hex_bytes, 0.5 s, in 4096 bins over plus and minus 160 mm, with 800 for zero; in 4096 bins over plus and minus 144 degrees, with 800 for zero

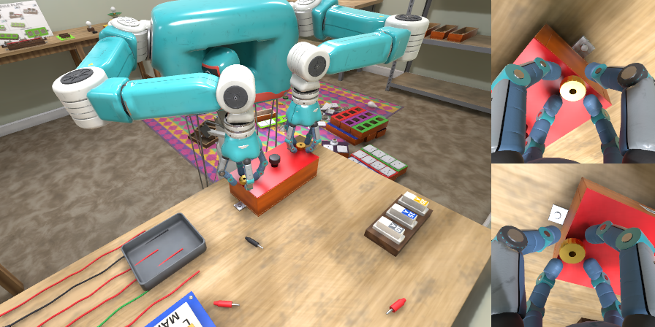R -26 402 454, 1 100 1, 96 -1 28, 35, tips 0 -25 123, 24 0 123, 0 24 123, -24 0 123. L 121 402 577, 0 100 1, 77 -1 63, 35, tips 0 24 123, 24 0 123, 0 -25 124, -24 0 123. Base. Camera 481, -4 62 78, 100 6 0

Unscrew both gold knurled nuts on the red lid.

7FA8047FC8067FE7A8D7680084D8057AF8008028007BC8028328007FF7FA8028008008037A8EF980079980079F8008028008877F686F800801800800800
